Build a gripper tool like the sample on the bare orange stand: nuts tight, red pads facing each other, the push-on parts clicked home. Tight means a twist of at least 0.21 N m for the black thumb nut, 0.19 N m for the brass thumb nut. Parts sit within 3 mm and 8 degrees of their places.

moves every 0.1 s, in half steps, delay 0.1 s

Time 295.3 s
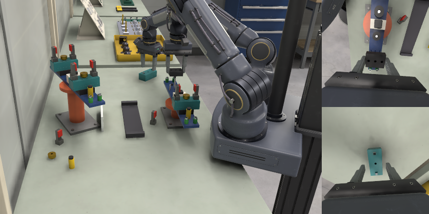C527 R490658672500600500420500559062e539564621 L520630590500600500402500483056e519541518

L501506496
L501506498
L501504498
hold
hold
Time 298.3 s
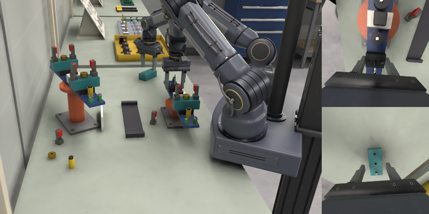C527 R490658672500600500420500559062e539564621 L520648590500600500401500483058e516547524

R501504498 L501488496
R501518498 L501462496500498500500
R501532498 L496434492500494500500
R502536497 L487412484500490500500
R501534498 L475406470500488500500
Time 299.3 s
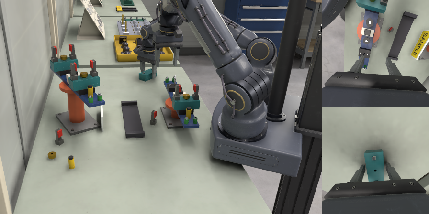C527 R490668672500600500420500559062e537571623 L508618578500600500405500468064e520535504

L429466427500480500500
R501498498500500500460 L426472425500482500500e493498448
R501498498500500500490 L426478425498484499500
R501498498500500500490 L424482424498484499500
R501498498500500500490 L426486425499484502500
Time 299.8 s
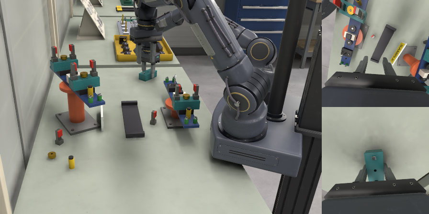C527 R490668672500600500420500559044e537571623 L488609558500600500413501452044e520532488

L427490423499486502500
L424490421500486500500
L424490424500486500500
L424492421499486502500
L424496421499486502500
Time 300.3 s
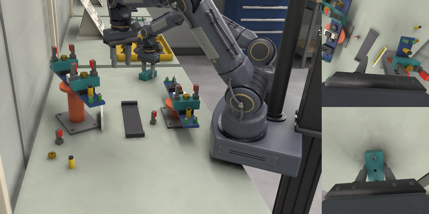C527 R490668672500600500420500559044e537571623 L467606538501600500420501440044e519533480

L424500424500486500500
L426506425500484500500
L424514424499484502500
L424522424499482502500
L429530427500482500500
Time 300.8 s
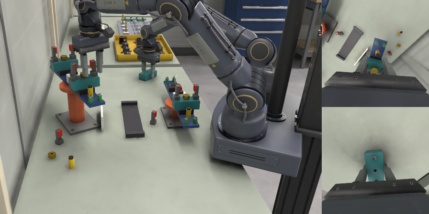C527 R489668672500600500420500559044e537571623 L446608517500600500429500429044e512539476

L432540430502482501500
L436552435500480503500
L443564442499480502500
L448576446499480502500e456562493
L456586454499480502500e460564491
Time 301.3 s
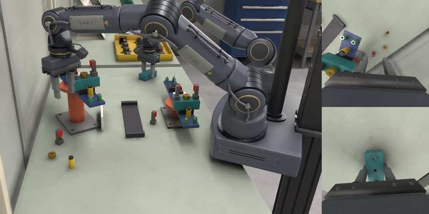C527 R489668672500600500420500559044e537571623 L427620498501600500443500418044e502551474

L467592464499482502500
L477596474499484502500
L482600480502484501500
L489600487502484501500
L495588494499488502500
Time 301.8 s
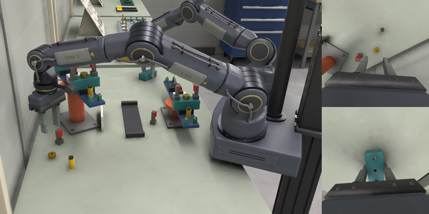C527 R489668672500600500420500559044e537571623 L418646489500600500458500409044e492567472

L500568497499492502500
L501546498500494500500
L503526500
L502510501
L503502500
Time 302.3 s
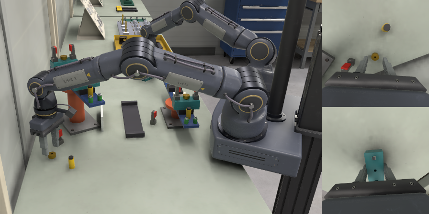C527 R489668672500600500420500559044e537571623 L417664488501600500465500406044e489576473

hold
hold
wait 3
R501496498 L503498502
hold
hold
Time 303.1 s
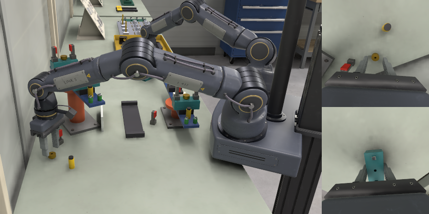C527 R489668672500600500420500560044e537571623 L417664488500600500465500406044e489576473

hold
R503468495500488500500
R508440486500472500500
R514422463502460501500
R522418442500450500500
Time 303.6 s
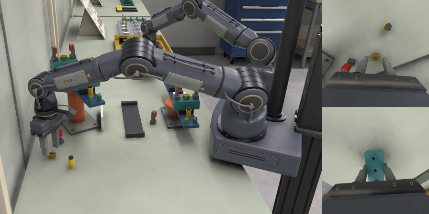C527 R490661670500600500412500548044e539566622 L417664488500600500465500406044e489576473

R526426430500436500500
R529440428500424500500 L503498500
R533452420498418499500
R534452411498416499500
R537456403500420500500
